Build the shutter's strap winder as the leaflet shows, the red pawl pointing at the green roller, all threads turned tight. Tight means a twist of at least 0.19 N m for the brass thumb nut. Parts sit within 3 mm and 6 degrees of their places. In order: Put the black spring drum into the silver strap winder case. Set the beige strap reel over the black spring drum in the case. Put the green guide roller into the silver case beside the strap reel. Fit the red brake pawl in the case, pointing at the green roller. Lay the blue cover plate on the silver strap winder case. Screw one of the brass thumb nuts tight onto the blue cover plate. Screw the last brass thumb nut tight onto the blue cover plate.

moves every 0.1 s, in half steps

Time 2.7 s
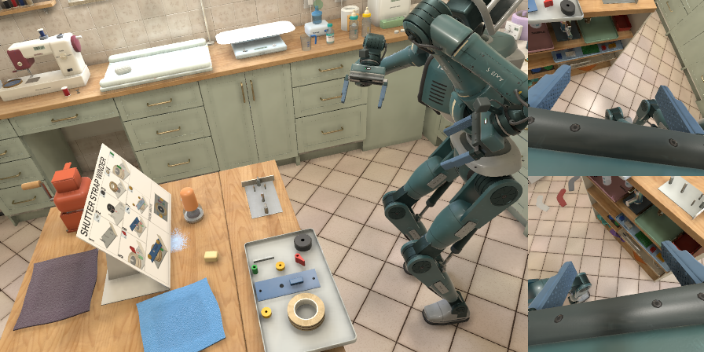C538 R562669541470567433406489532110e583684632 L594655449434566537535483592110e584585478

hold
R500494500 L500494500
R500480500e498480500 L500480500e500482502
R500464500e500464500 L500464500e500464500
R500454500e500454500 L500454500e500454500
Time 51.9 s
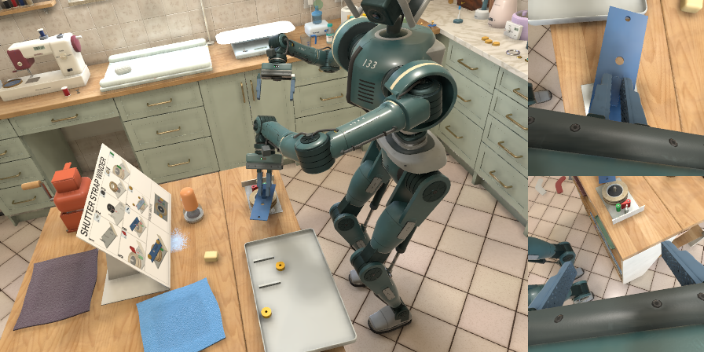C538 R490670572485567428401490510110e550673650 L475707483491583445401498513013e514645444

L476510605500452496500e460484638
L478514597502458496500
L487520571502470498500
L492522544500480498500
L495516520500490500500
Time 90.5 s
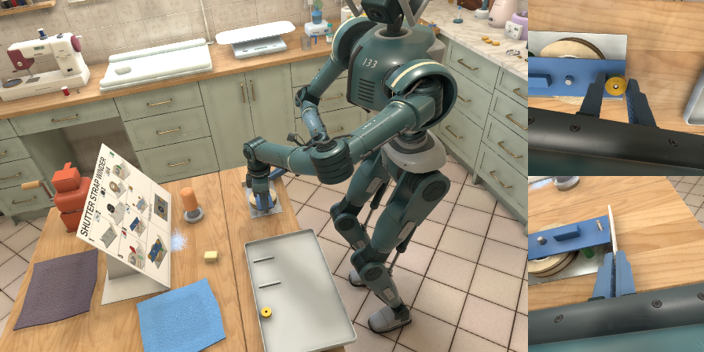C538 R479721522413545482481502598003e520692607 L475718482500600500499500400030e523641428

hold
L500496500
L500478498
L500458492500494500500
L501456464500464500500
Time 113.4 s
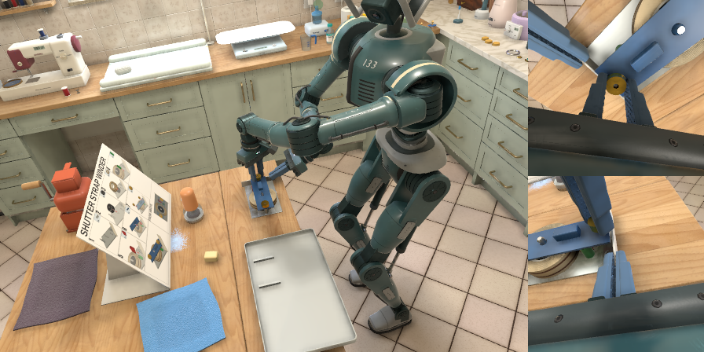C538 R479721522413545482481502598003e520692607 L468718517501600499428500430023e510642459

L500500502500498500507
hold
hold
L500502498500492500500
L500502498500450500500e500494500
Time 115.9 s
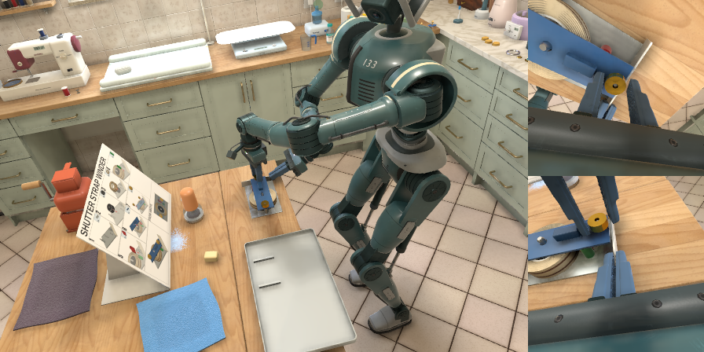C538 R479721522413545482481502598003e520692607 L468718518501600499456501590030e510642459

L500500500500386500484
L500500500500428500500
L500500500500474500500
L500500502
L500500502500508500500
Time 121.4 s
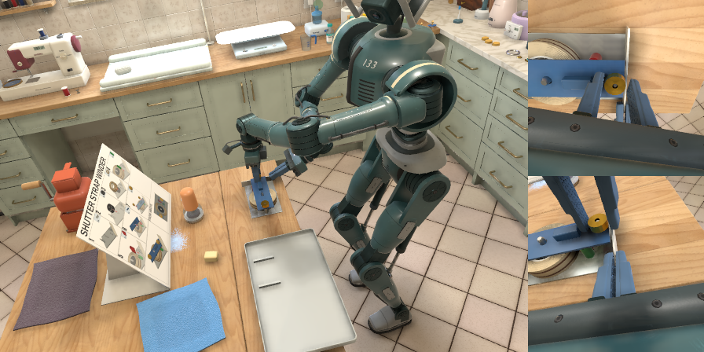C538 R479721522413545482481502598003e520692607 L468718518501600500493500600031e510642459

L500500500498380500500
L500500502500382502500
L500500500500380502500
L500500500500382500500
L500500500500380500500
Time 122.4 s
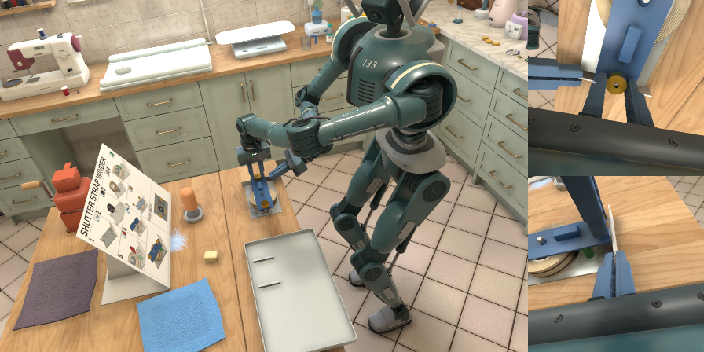C538 R479721522413545482481502598003e520692607 L468718518501600500403501475024e510643459

L500502500500508500500
L500502500500550500500
L500502500500596500500
L500502500500618500500
L500502500500622500500
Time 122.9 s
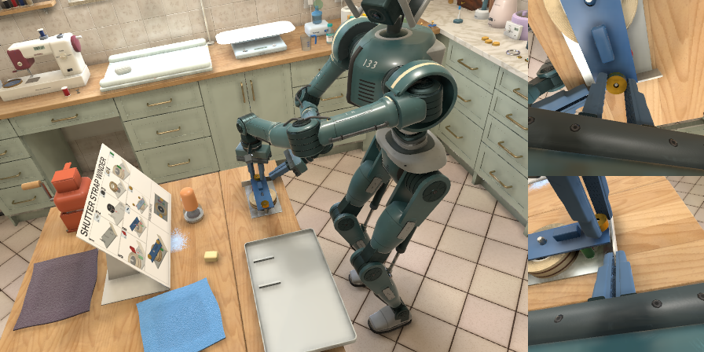C538 R479721522413545482481502598003e520692607 L469718518501600500410501543024e510643459

L500502500500620500500
L498502500500620498500
L498502500500622498500
L498502500500622500500
L498502500500622500500
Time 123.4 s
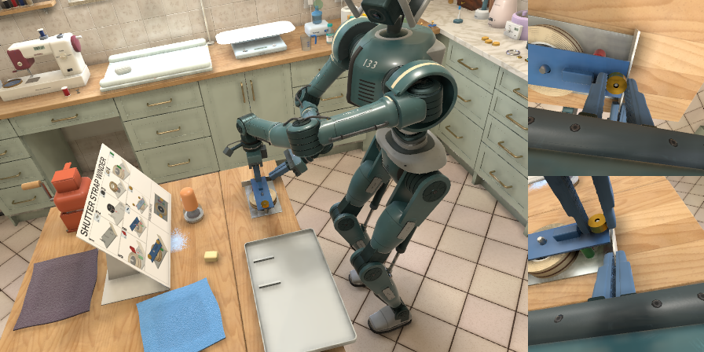C538 R479721522413545482481502598003e520692607 L469718517501600499499501600024e510643459

L498502502502622500500
L498502502502620500500
L498502502502620500500
L498502502502620500500e498490502
L498502502502622500500
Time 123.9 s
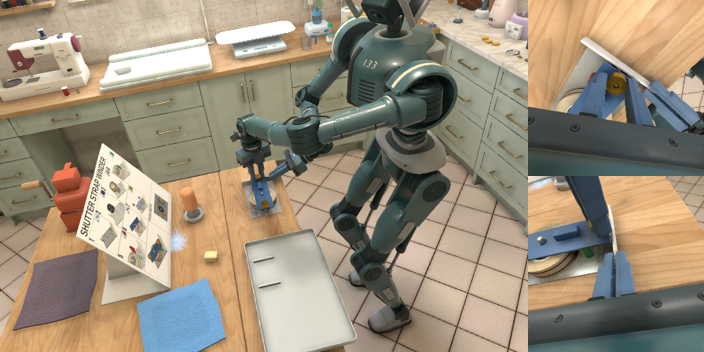C538 R479721522413545482481502598003e520693607 L468718517501600499589500545023e510642459

L498502502502622500500
L500502502502622498500
L500502504500622498500
L500502504500614498500
L500502502500570500500
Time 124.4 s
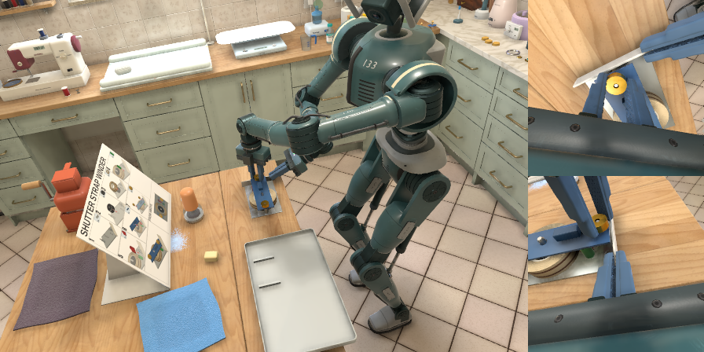C538 R479721522413545482481502598003e520693607 L468718517501600499583499444023e510641460

L500502502502528500500
hold
hold
L500502502500534500500
L500502502500568500500
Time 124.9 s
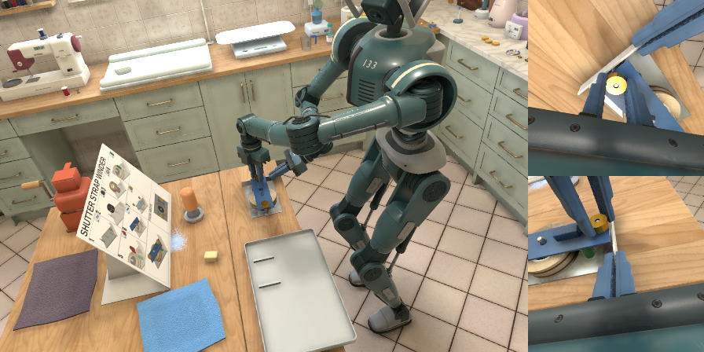C538 R479721522413545482481502598003e520693607 L468718517500600499568499427023e510641459

L500502502500578498500
L500502502500572498500
L502502502500564500500
L502502502500558500500
L502502502500550498500
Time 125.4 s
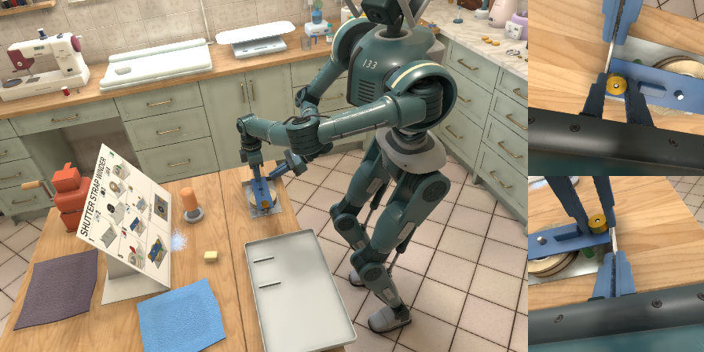C538 R479721522413545482481502598003e520693607 L468718517500600500515499401023e510642459

L500502502500542498500
L500502502500526500500
hold
L500500502500504500500
hold
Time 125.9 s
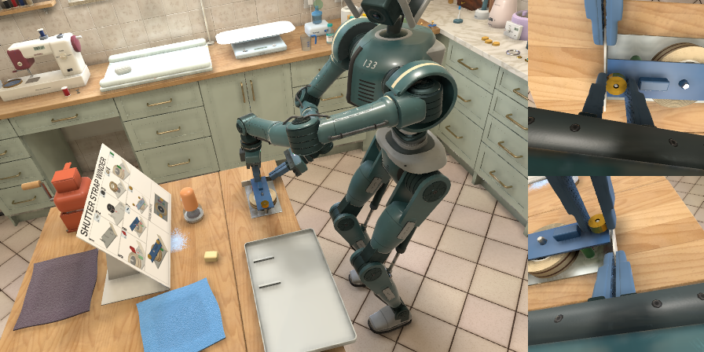C538 R479721522413545482481502598003e520693607 L468718517501600499500499400024e510642460

hold
L500500502502544500500
L500500502502582500500
L500500502500578500500
L500500502500558500500
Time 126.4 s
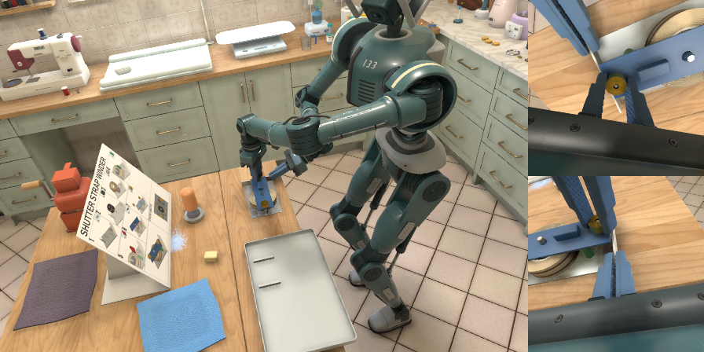C538 R479721522413545482481502598003e520693607 L468718517501600499454500411024e510642460

L500500502500532500500
hold
L500500500
hold
L500500500500504500500
L500500500500514500500
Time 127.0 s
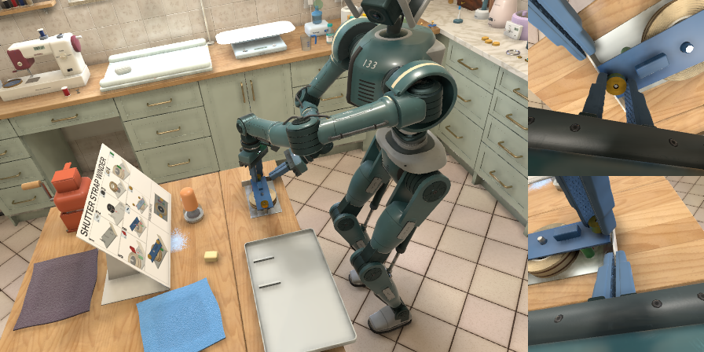C538 R479721522413545483481502598003e520693607 L468718518501600500447500415023e510642460

L500500500500522500500
L500500500500518500500
hold
hold
R498500498500500500515 L500500500500500500510
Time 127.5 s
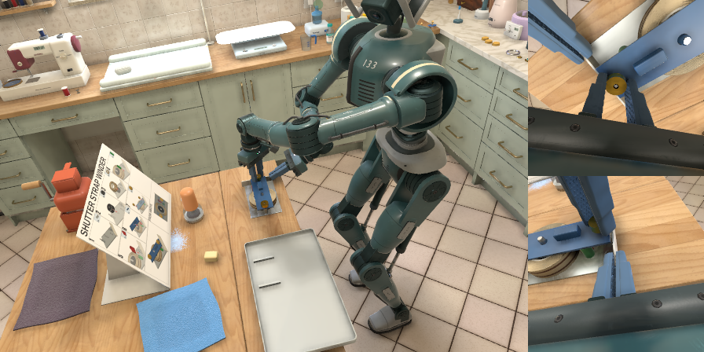C538 R479721522413545483481502598003e520693607 L468718518501600500438500421024e510642460

L500500500500500500507
hold
hold
R504498502500500500504 L500498500
R522490505 L500480500
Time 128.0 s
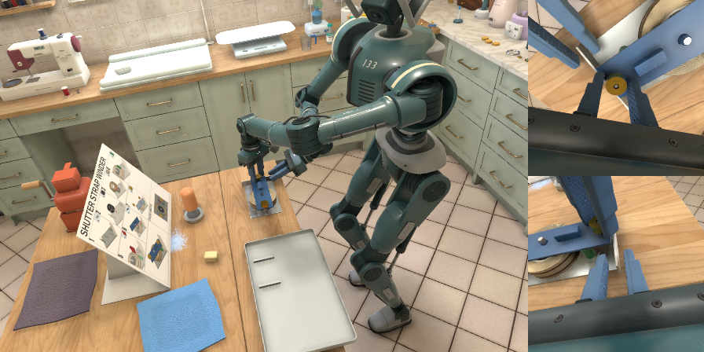C538 R479721522412545483482502598022e520693607 L468718518501600500438500422031e510642459

R539478512500500500528 L500460500
R541454534 L504436498500498500500
R534434555 L510420496500492500529
R527428561 L524412491500478500500
R520434559 L541418486500462498500
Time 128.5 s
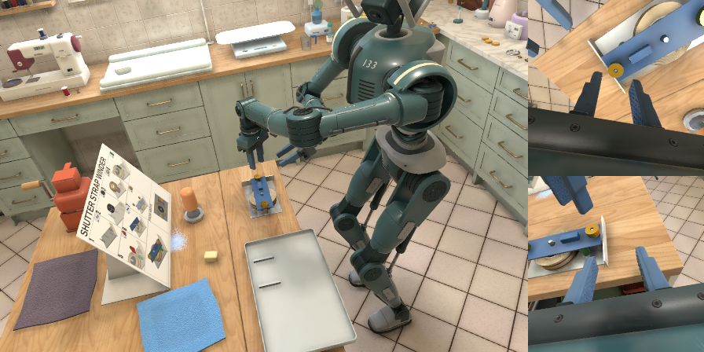C538 R488710531413545482481502598050e522690616 L470703517500600500442500419036e510632455

R516446547 L553434480500450498500
R511462534 L559456480500446500500e518460455
R505480518 L551476482500454500500
L535490487500466498500
L518498493500482498500
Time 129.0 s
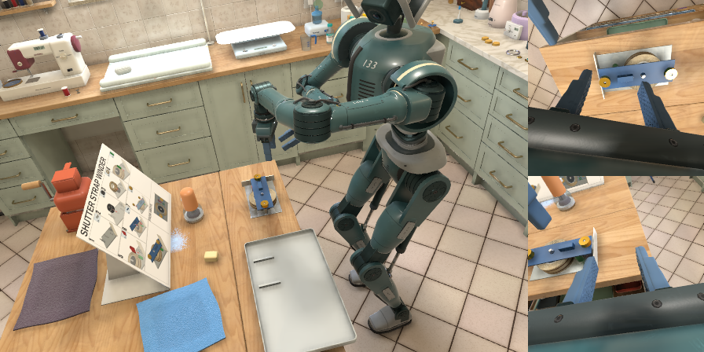C538 R491699540413545482481502598050e523686622 L484689512501600500483500402060e514623444

L506500498
hold
R500500500500500498500
hold
hold
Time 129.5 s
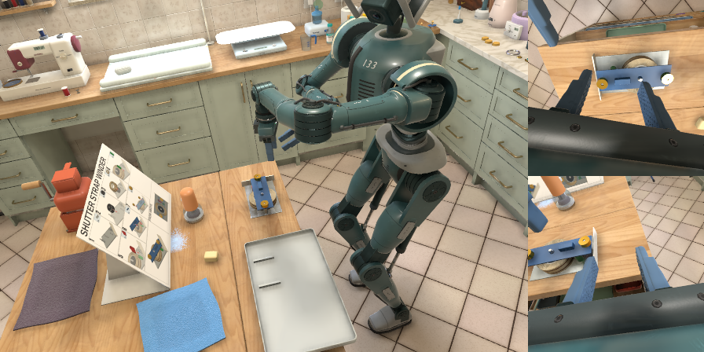C538 R491699540413546482481502598050e523687622 L485689511501600500485500401060e514623444

hold
hold
hold
hold
hold
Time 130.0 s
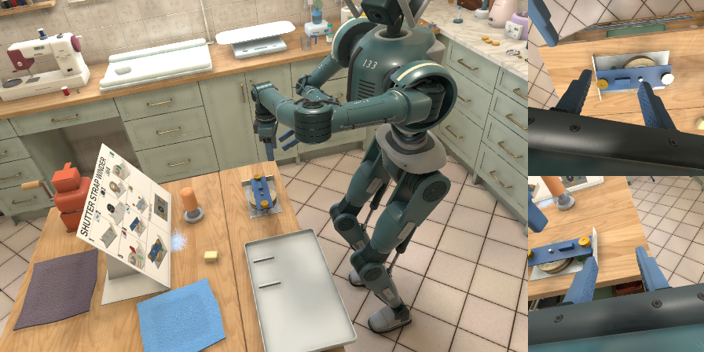C538 R491699540413546482481502598050e523686622 L485689511501600500485500401060e514623444

hold
hold
hold
hold
hold
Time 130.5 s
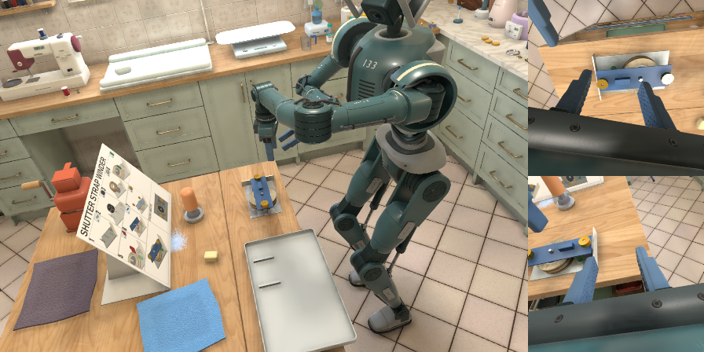C538 R491699540413546482481502598050e523686622 L485689511501600500485500401060e514623444

done
